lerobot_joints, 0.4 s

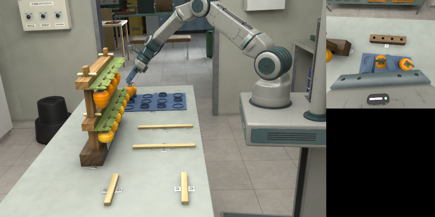R joints 33 51 2 77 49 35 -85, 719 -284 127, 59 18 -79, 29 -96 0, 30. Torso joints 582. Base. Camera 280 1264 581, 16 -92 -36, -99 -15 -5
{"j1.pos": 32.7, "j2.pos": 50.8, "j3.pos": 1.9, "j4.pos": 77.1, "j5.pos": 49.2, "j6.pos": 35.4, "j7.pos": -85.4, "grip.pos": 27, "t1.pos": 581.8, "forward.pos": 0.0, "left.pos": 0.0, "turn_left.pos": 0.0}

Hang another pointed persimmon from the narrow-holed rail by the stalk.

{"j1.pos": 27.7, "j2.pos": 37.3, "j3.pos": 2.1, "j4.pos": 91.4, "j5.pos": 49.3, "j6.pos": 31.0, "j7.pos": -80.1, "grip.pos": 27, "t1.pos": 581.9, "forward.pos": 0.0, "left.pos": 0.0, "turn_left.pos": 0.0}
